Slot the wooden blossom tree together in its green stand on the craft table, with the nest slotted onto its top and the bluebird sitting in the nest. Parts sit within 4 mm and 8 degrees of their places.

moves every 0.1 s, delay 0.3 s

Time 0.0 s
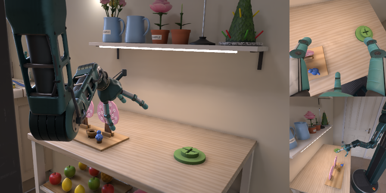C513 R483565475553577536523527407148t500416653i573542653m427542653e453541374

hold
R502498502498501500500t500506500i495497500m505497500
R504495506495502501500t500512500i490494500m510494500
R506492510491502502500t500511500i490494500m510494500
R507490513488503502500t500509500i491495500m509495500
R507489515486504502500t500506500i491495500m509495500
R508490514484505502500t500505500i491495500m509495500
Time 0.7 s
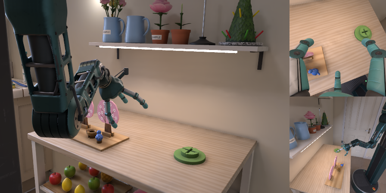C513 R485563476552580531521524405134t500424653i565538653m435538653e453541377

R508490513483505503500t500505500i491495500m509495500
R507489512484505503500t500507500i491495500m509495500
R507490512484505503500t500508500i491495500m510495500
R507490512484505502500t500508500i490494500m510494500
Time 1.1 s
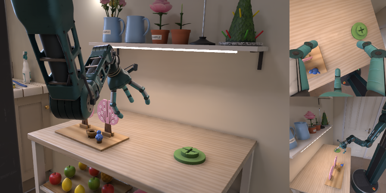C513 R490559480545589512514506401113t500433653i555532653m445532653e457535393

R507490513484505502500t500508500i490494500m510494500
R508490514484505503500t500508500i490494500m510494500
R509490514485505503500t500508500i490494500m510494500
R508490513486504503500t500508500i489494500m511494500
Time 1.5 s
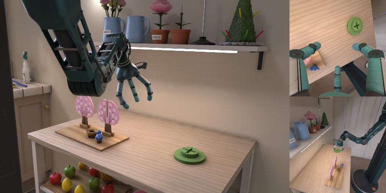C513 R494555484533593486506483402087t500443653i543525653m457525653e464521414

R507491511489503502500t500511500i489494500m511494500
R506492509492503501500t500512500i489493500m511493500
R503495506495502501500t500512500i489493500m511493500
R501498502t500513499i495497499m505497499
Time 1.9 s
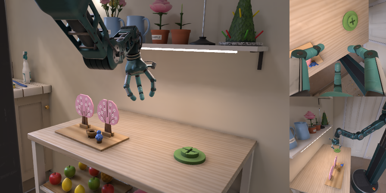C513 R499551487523592468503466406065t500452653i532519653m468519653e469508425

Rt500513499i494497499m505497499
Rt500513500
Rt500503499i493496498m507496498
Rt500501500i499500500m501500500
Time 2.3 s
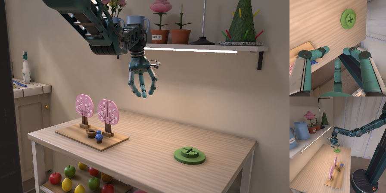C513 R500549489520591462502461408037t500469652i521512652m479512652e472499431

Rt500501500i499500500m501500500 B503500507
Rt500513496i488493494m511493494 B509500521
Rt500500501i501501501m499501501 B515501539
R498501503t500501500i499500500m501500500 B521501554
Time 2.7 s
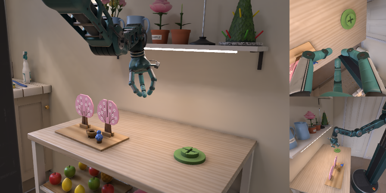C513 R500549489520591463502461408027t500474652i517510652m482510652e472499431

R497502503t500496502i507504503m493504503 B525501563
R497501502 B527502566
B526502566
B523501558
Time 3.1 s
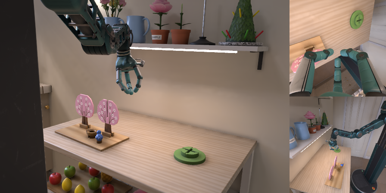C513 R483549501524591466513462409022t500478652i515509651m484509651e464499438

B519501545
B513501531
R502499498 B506500514
R503499498
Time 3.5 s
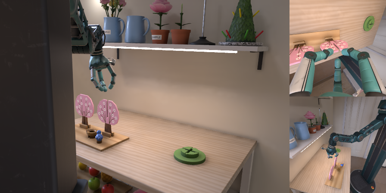C513 R452550517531590471531461413027t500478652i518511652m481511652e444499453

R503499498
hold
hold
hold
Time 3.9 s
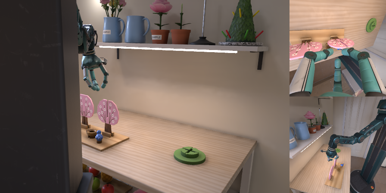C513 R449549518532591472533461414027t500478652i518511652m481511652e442499454

R499506502
R499511501
R499512500
R499510500
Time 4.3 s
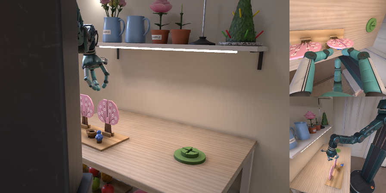C513 R449550518531591472533462414027t500478652i518511652m481511652e442499454

R499506500
hold
hold
hold
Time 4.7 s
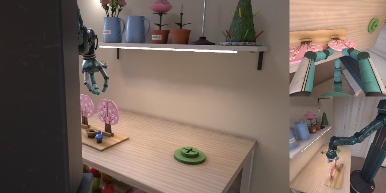C513 R448554518531590471533461414027t500478652i518511652m481511652e441499454

R505508496500501500500
R509516493500502500500
R510522491
R508523492
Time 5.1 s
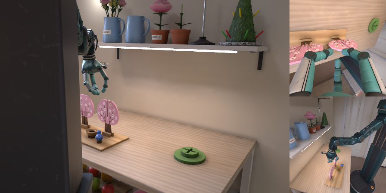C513 R448555519531591472533462414027t500478652i518511652m481511652e441499454

R507522493
R506518494
R504510496
hold
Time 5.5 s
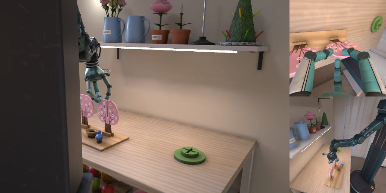C513 R452564515531591471532461413027t500478652i518511652m481511652e443504451

R500500500
hold
Rt500502500i498499500m501499500
Rt500505500i497498500m503498500
hold
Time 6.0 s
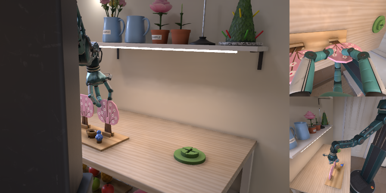C513 R453568514531591471532461413027t500478652i518511652m481511652e444507449

Rt500505500i496498500m503498500
Rt500505500i496498500m503498500
Rt500505500m503498500
Rt500505500i496498500m503498500
Rt500505500i496498500m504498500
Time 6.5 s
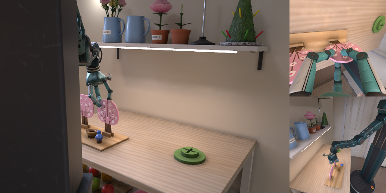C513 R453568514531591471532461413019t500483652i515509652m484509652e444507449

Rt500505500i496498500
Rt500499500i496498500m499500500
Rt500499500i496498500
Ri495497500
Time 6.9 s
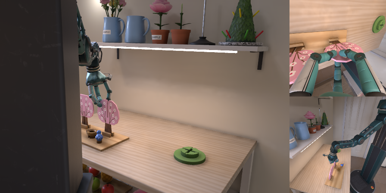C513 R453568514531591471532461413009t500489653i511506652m487507653e444507449

Rt500501499i499499499m502499499
Rt500513494i486492490m516491491
Rt500524485i473485476m530483478
Rt500529479i466480466m537479467
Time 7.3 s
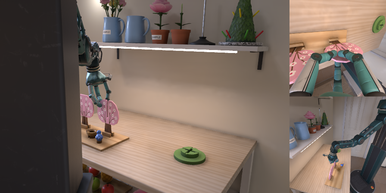C513 R453568514531591471532461413008t500489653i508505653m486508653e444507449

R500498500
R500489500m535480469
R501480500
R508478500499496498500
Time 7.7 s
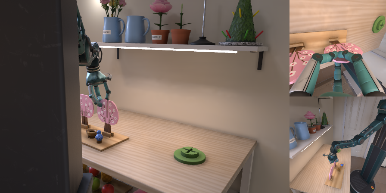C513 R453568514531591471532461413001t500494650i505503651m488507651e444507449

R516480499498491495500
R524484499497487493500
R529488499495485492500
R532491499495484492500
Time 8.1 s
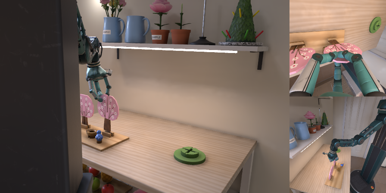C513 R455561514533590472533461414000t500494650i505503650m488507651e445507449

R532492500495483492500
R532493500495483492500
R533493500495483492500
R532494500494483493500
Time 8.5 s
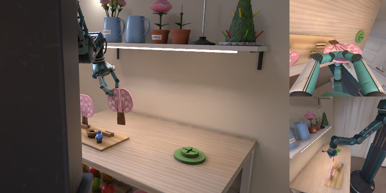C513 R467555514548584476546452425000t500494650i505503650m488507651e448507449

R532494500494484493500
R532493501494484493500
R532494501494483493500
R531494501494483494500
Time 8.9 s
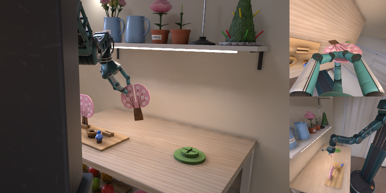C513 R481552515562576484557441442000t500494650i505503650m488507651e452507449

R531494500494483495500
R530494500493483495500
R530495500493483495500
R529496500493483495500
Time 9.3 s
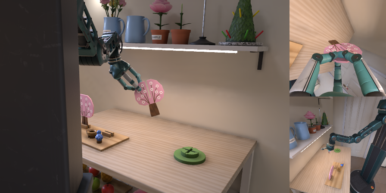C513 R495550516572569494562431463000t500494650i505503650m488507651e456508448

R528496499493483495500
R527497498493483496500
R526498498493483497500
R525498497492483497500
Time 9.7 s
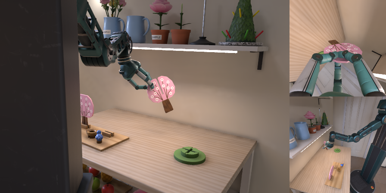C513 R508547517577563507564424486000t500494650i505503650m488507651e462509446

R525498496492483497500
R524499495492483498500
R522500494492483498500
R522501494492482499500
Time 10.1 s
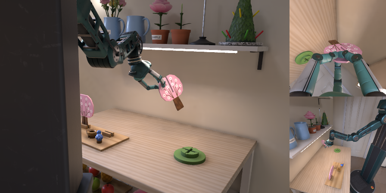C513 R520546517577561520560421510000t500494650i505503650m488507651e467509445

R521502493492483499500
R520502491492483500500
R519502490492483500500
R518502489492483500500
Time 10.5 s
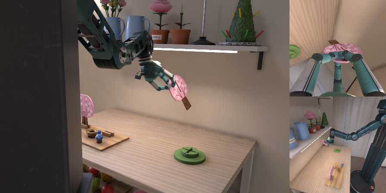C513 R530546515572562533552422534000t500494650i505503650m488507651e473510442

R517503487492483501500
R516504485492483502500
R515504485492483502500
R513505484492483502500
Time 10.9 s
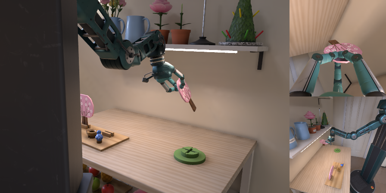C513 R539548511561567543538428558000t500494650i505503650m488507651e481510439

R513505482492483503500
R512505480492483504500
R511505479493483504500
R510505477493483505500
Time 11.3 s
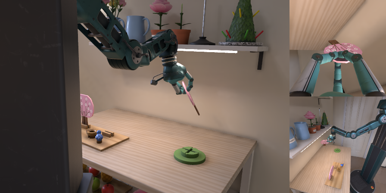C513 R544549506549573548526435572000t500494650i505503650m488507651e485509436

R509505476493484505500
R508504475493484505500
R507504473493483506500
R506504472493483507500
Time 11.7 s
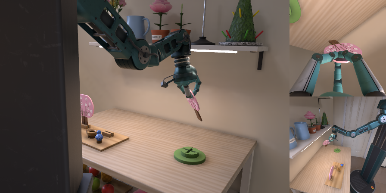C513 R550552495529582550507446584000t500494650i505503650m488507651e493508431

R505504471494484508500
R504504469494484508500
R503503468494484508500
R501503468495484509500
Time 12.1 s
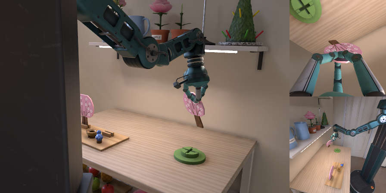C513 R552554485512588546492454589000t500494650i505503650m488507651e498507428

R500503467495485510500
R499504467495486510500
R498505470496487510500
R496507477497491508500
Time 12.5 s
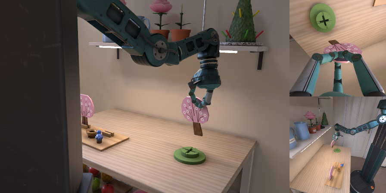C513 R554556471490592539476460589000t500494650i505503650m488507651e504505424

R495509485498495506500
R496507493498498503500
R499502498499499501500
hold
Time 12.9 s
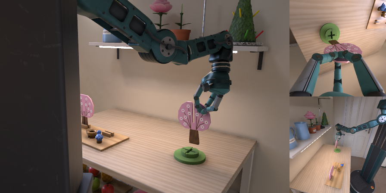C513 R552559458470591529466461586000t500494650i505503650m488507651e509502419

hold
R500503499502501502500
R500506498503501504500
R500508497
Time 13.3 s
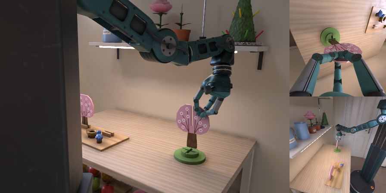C513 R552560457468591527465462586000t500494650i505503650m488507651e509502420

R501508498501500502500
R500509499
R500509500
R500510500
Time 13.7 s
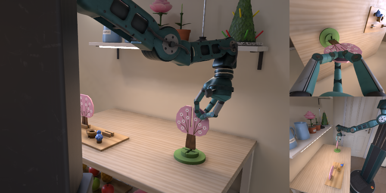C513 R552562456465589530467459585000t500494650i505503650m488507651e510501419

R500508500
R500504500
hold
R500500500
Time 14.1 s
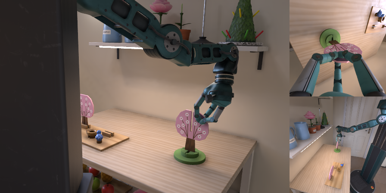C513 R552566456464588530468458585000t500494650i505503650m488507651e511499419

hold
Rt500525481i468481468
Rt500516488i477487479m527485479
Rt500499498i496498495m509495494
Rt500486502i512507501m494503500
Rt500485503i514508503m492504502
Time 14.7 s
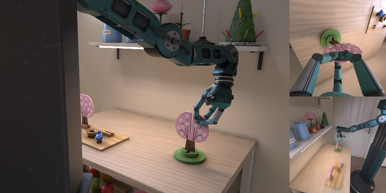C513 R552568456464588530468458585000t500494650i505503650m488507651e512499419

Rt500486503i515509503m492505502
Rt500494501i508505502m495503501
Ri502501500m499501500
Rt500501500
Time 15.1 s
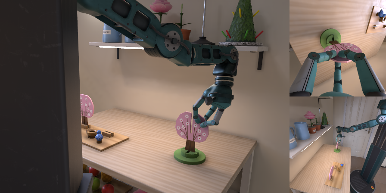C513 R552568456464588530468458585016t500483651i512507651m485509651e512499419

hold
hold
hold
hold
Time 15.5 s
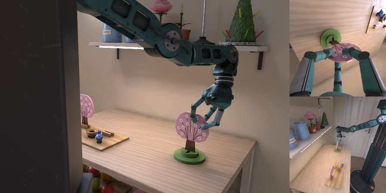C513 R552568456464588530468458585028t500478652i519511652m481511652e512499419

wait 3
R504490497
R508480493501500500500
R512471491501499499500
R512468493502497498500
R507471503505492496500
R499480514507487494500
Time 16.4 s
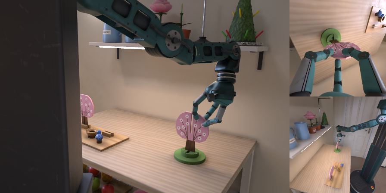C513 R554563455464588531468457584027t500478652i519511652m481511652e512498418

R489489522507484492500
R483494526507484492500
R478498527506484493500
R475500528506484493500
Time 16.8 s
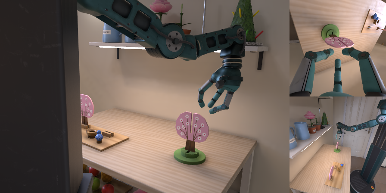C513 R557552456466588533456454577027t500478652i519511652m481511652e512500417

R471502528507483493500
R469503528507483493500
R467504528506483493500
R465504528506484493500
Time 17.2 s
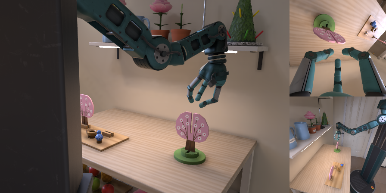C513 R548550467468589533434454559027t500478652i519511652m481511652e503508420

R463504527506484494500
R461504527506483494500
R460504526506483494500
R459505525507483494500
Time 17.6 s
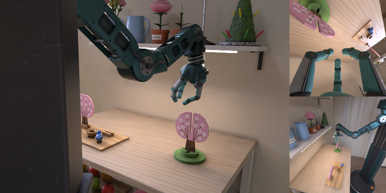C513 R533552478469589533417457536027t500478652i519511652m481511652e492516422

R457505524507483494500
R456504524506483495500
R455504523507483495500
R455504522507483495500
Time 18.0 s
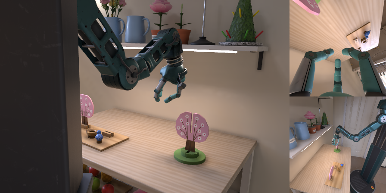C513 R516554489468589534408463510027t500478652i519511652m481511652e481523423

R455504520507483495500
R454503520507483495500
R453503519508483496500
R453503519508483496500
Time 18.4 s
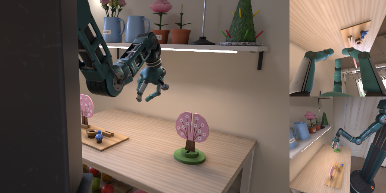C513 R496556498466588534406471483027t500478652i519511652m481511652e471527423

R454503518508483496500
R454503518508484496500
R454503517509484496500
R454502517509484496500
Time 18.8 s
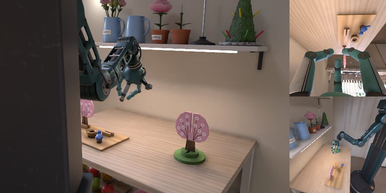C513 R473557507463586535413482453027t500478652i519511652m481511652e460531421

R457502517509485497500
R461501517509486497500
R471500513508489497500
R481499510506492498500
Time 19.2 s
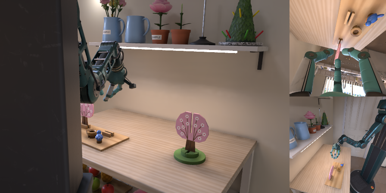C513 R455558513460584536425493434027t500478652i519511652m481511652e455532420

R491499505
hold
hold
hold
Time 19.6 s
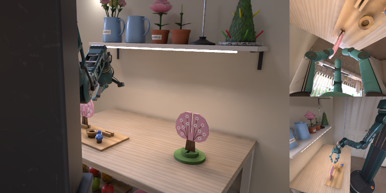C513 R442558518457582538437503422027t500478652i519511652m481511652e451532420

hold
R497507503
R494514506
R492518508
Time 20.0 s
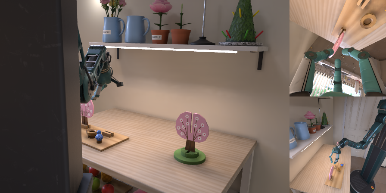C513 R441558519457582538438504422027t500478652i519511652m481511652e451532420

R491518508
R492517507
R494514506
R496508503
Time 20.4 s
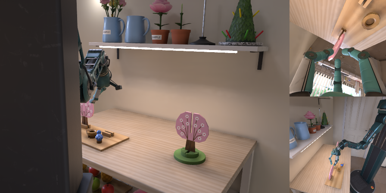C513 R439563521457582538438504422027t500478652i519511652m481511652e450532421

hold
hold
hold
hold
